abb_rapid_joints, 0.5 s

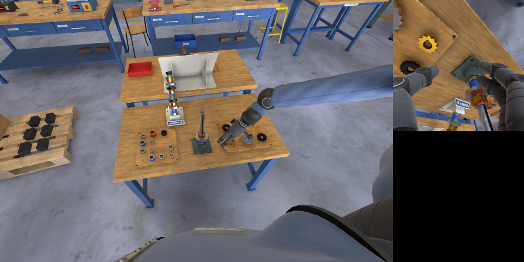R joints 86 60 -121 115 -38 -14 10, 649 -295 129, 20 29 -94, -60 79 11, 72, tips 0 -47 177, 15 47 178, -15 47 178. Torso joints 893. Base. Head -11 52. Camera 129 -23 931, 60 -11 -79, -18 -98 0
MoveAbsJ [85.6,59.9,-120.6,114.7,-37.7,-13.8,9.6], vmax, fine, tool0;
g_MoveTo 71.7;
Set_thumb [0.0,-47.2,176.9];
Set_index [15.2,46.9,178.1];
Set_middle [-15.2,47.1,178.0];
Set_torso [893.1];
Set_base [0.0,0.0,0.0];
Set_head [-10.6,52.3];

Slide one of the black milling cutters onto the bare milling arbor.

MoveAbsJ [88.2,60.4,-122.8,104.0,-46.5,-6.1,0.4], vmax, fine, tool0;
g_MoveTo 72.5;
Set_thumb [0.0,-48.2,176.9];
Set_index [15.2,47.0,178.2];
Set_middle [-15.2,46.9,178.1];
Set_torso [891.3];
Set_base [-0.1,0.0,0.0];
